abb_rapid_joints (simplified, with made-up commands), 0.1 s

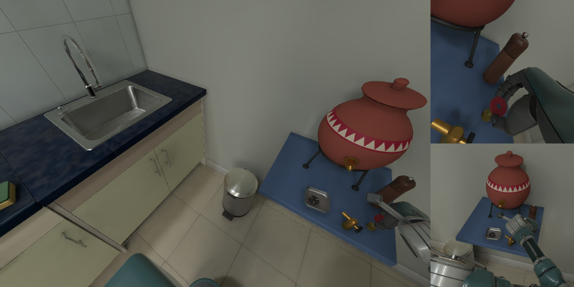R joints 30 56 -39 112 20 -71 67, 570 -271 65, 20 1 -98, 92 -35 19, 28, tips 15 23 124, 24 67 126, 6 67 125, -10 42 57, -22 41 51. Torso joints 594. Base. Camera 119 42 597, 58 40 -71, 57 -82 0
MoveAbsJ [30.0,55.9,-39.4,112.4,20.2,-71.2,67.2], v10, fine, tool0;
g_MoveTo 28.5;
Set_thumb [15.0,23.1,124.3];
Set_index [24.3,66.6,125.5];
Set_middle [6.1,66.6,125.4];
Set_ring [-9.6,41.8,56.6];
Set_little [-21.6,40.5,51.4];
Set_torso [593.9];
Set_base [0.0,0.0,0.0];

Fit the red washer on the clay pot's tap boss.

MoveAbsJ [24.7,57.3,-37.5,118.4,9.9,-67.9,75.0], v300, fine, tool0;
g_MoveTo 13.9;
Set_thumb [16.0,32.7,122.4];
Set_index [23.2,60.5,124.1];
Set_middle [6.1,62.5,124.2];
Set_ring [-10.6,42.7,55.9];
Set_little [-21.2,40.6,51.2];
